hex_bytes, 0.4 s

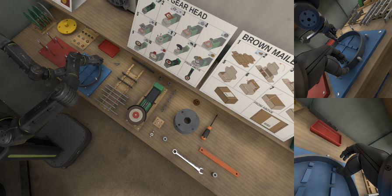R -330 961 608, 11 99 7, 83 -13 54, 31, tips 12 18 104, 20 62 105, 5 61 105, -9 34 55, -18 34 49. L -510 961 492, 12 99 7, -83 14 -54, 18, tips 12 -24 104, 20 -55 106, 6 -55 105, -8 -33 56, -18 -33 49. Base. Camera 1013, 2 94 34, 100 -2 0

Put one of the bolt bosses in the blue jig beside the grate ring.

49D73465683181373E88B8008008008008008008008008008008008007FB7F28095FB61167D7DE80889988A8018618008007A17FE8007A18008008008007FB80E80A800800800
